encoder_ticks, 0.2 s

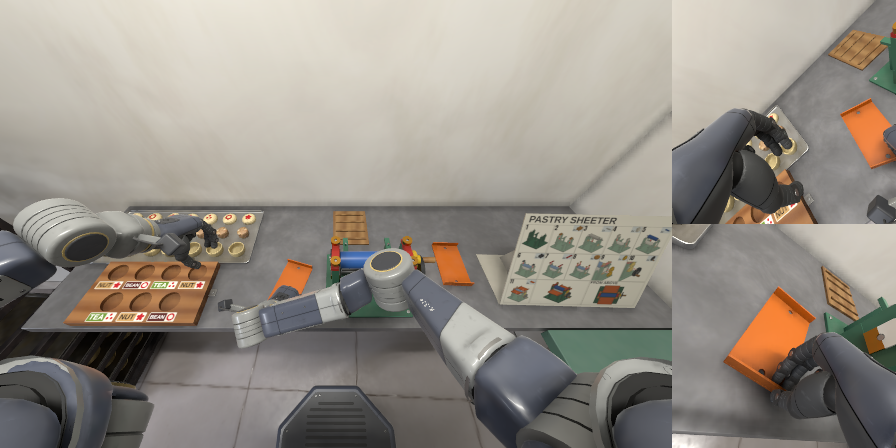R joints -28 59 -98 64 31 -89 121, 376 155 839, 0 0 -100, 95 -30 0, 2, tips 16 39 125, 23 58 125, 6 53 126, -10 40 66, -22 39 59. L joints 94 97 -88 124 82 -53 25, 401 305 1102, 0 0 -100, -98 18 0, 40, tips 15 -19 125, 24 -75 126, 6 -75 125, -10 -40 66, -21 -39 60. Torso joints 668. Base. Head 0 48. Camera 111 3 1528, 67 0 -75, 0 -100 0
1732,2721,937,2772,2403,1036,3428,2,16,39,125,23,58,125,6,53,126,-10,40,66,-22,39,59,3114,3155,1044,3458,2981,1446,2336,40,15,-19,125,24,-75,126,6,-75,125,-10,-40,66,-21,-39,60,668,0,0,2048,2049,2595

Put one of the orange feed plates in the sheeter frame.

1733,2720,937,2771,2403,1038,3429,0,25,91,83,18,31,110,3,27,106,-10,40,64,-21,39,56,3114,3155,1044,3457,2982,1446,2336,40,15,-19,125,24,-75,126,6,-75,125,-10,-40,65,-21,-39,59,668,0,0,2048,2049,2595
